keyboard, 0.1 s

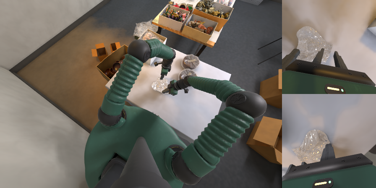R 201 769 317, -42 90 8, -20 -1 -98, 0. L 189 739 460, 0 100 0, 20 0 98, 40. Camera 787, 0 93 36, 100 0 0

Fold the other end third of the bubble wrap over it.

R> z5 L> f3 w1
